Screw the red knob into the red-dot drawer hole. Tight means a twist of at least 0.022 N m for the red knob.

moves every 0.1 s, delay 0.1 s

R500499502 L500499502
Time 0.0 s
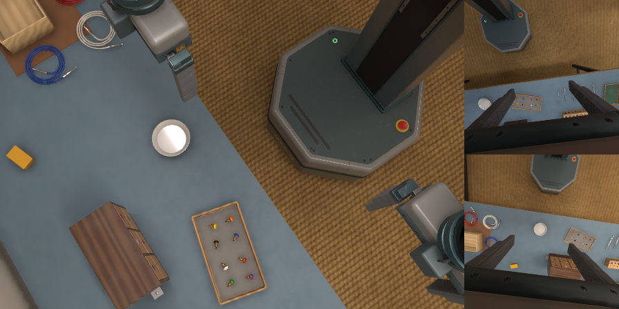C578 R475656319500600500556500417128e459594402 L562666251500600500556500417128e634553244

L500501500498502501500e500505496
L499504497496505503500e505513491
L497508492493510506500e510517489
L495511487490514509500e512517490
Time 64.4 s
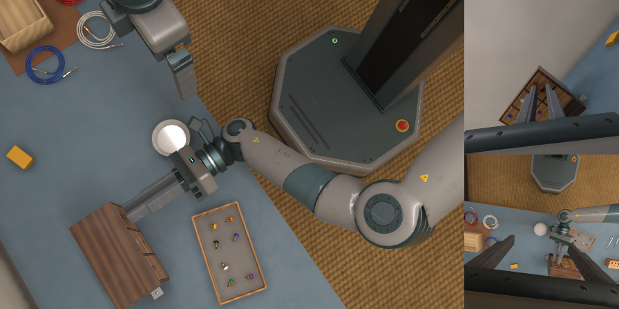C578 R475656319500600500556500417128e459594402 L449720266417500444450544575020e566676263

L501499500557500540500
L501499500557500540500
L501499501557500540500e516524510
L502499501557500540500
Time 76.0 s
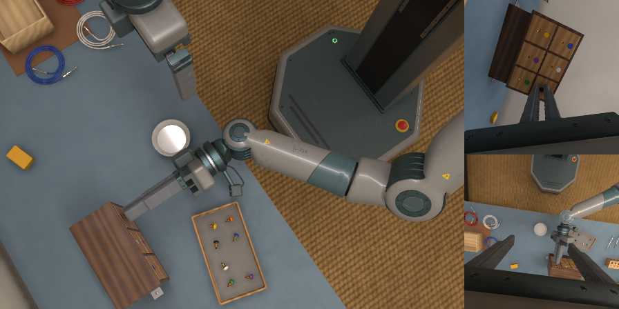C578 R475656319500600500556500417128e460594402 L449720266417501444518406471010e583699275

L502499500442501461500e485479483
L502499500442501460500
L502499500442500460500
L502499500442500461500e482478487
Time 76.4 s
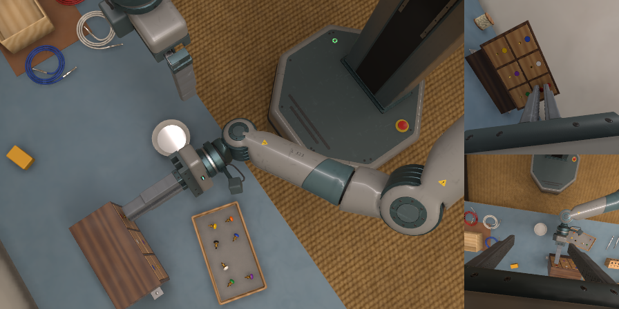C578 R475656319500600500556500417128e459594402 L449720266417500445474412539010e578693270

L502499500442500461500
L502498500442500461500
L501498500442500460500e481476491
L501498500442500460500
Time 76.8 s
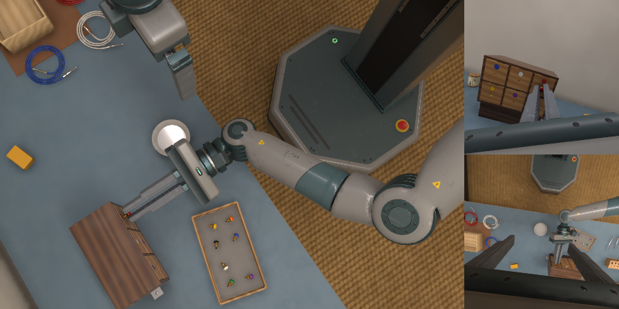C578 R475656319500600500556500417128e459594402 L449720266417500445446476581010e573685266

L501498500443500461500e478474493
L501498500443500461500
L501498500442500461500
L502498500442500460500e477473499
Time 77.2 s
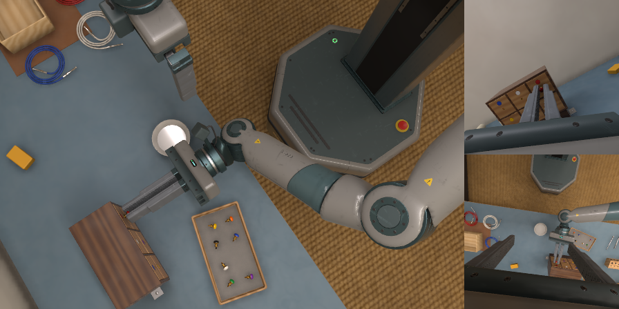C578 R475656319500600500556500417128e460594402 L449720266417500444454555569010e566676263

L502498500443500461500
L502498500450500465500
L501498500458500472500
L501499500473500482500
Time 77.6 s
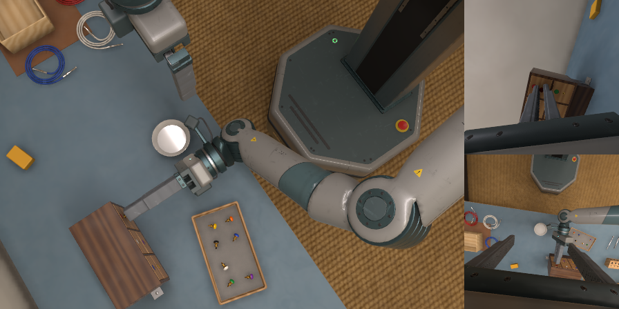C578 R475656319500600500556500417128e459594402 L449720266417500445487597520010e559668263

hold
hold
hold
hold
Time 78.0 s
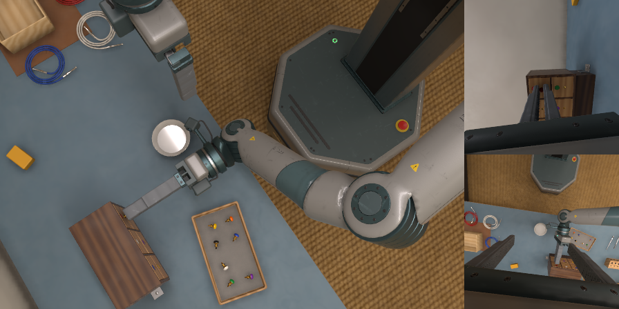C578 R475656319500600500556500417128e459594402 L449720266417499445494599508010e558666264

L501499500507500504510
L501499500515500510500
L501498501528500519500e508511499
L501498501538500527500
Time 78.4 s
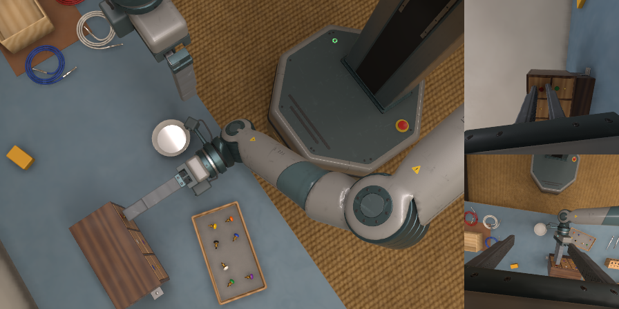C578 R475656319500600500556500417128e459594402 L449720266417500445481594529020e560668263

L501499501548500533500
L501499500553500537500
L502499500556500539500e520526504
L502499501557500540500
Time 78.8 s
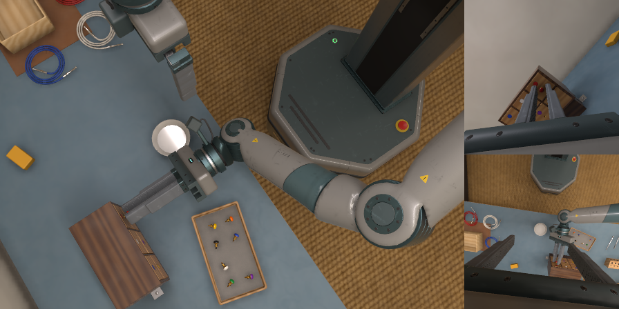C578 R475656319500600500556500417128e460594402 L449720266417501444450544575020e566677263

L502499500557500540500
L501499500557500541500e518525510
L501498500557500541500
L501498501557500540500
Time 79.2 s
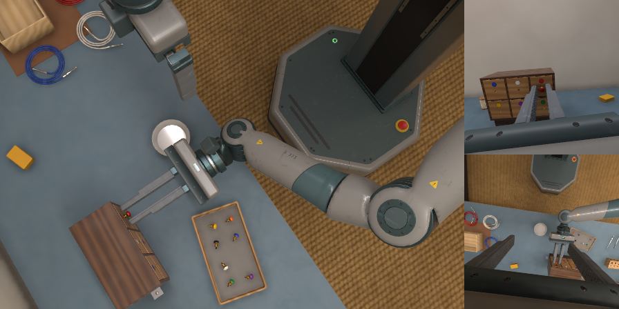C578 R475656319500600500556500417128e459594402 L449720266417500444446472580020e573685266

L502499501557500540500e515522513
L502499501557500540500
L501499501558500540500
L501499500558500540500e512520516
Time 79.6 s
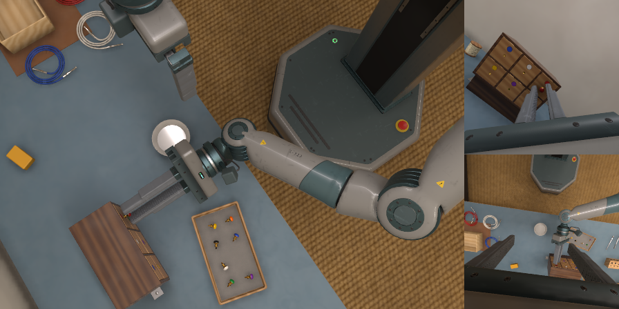C578 R475656319500600500556500417128e459594402 L449720266417501444480406529020e579693270

L501499500558500540500
L501498501557500540500
L501499501557500540500e509518519
L501499501557500540500
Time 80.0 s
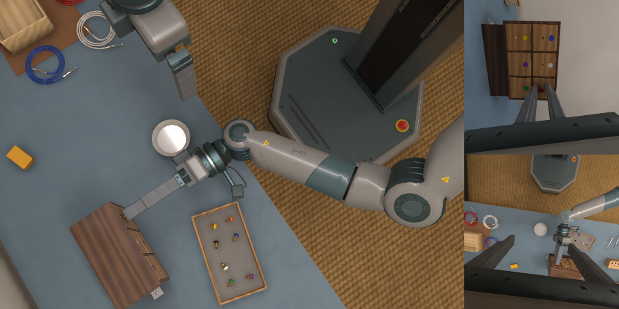C578 R475656319500600500556500417128e459594402 L449720266417501445520407469020e583700276

L501499500558500540500
L502499501558500540500e507516521
L502499500558499540500
L501498500557499540500
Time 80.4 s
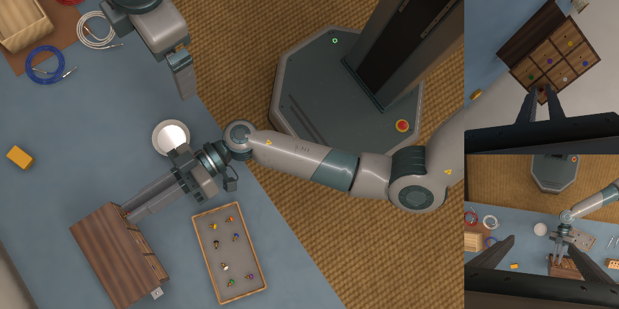C578 R475656319500600500556500417128e459594402 L449720266417501445553475419020e587706283

L501499501557500540500e504514523
L502499500557500540500
L501499501558500540500
L501498500557500539500e502510523
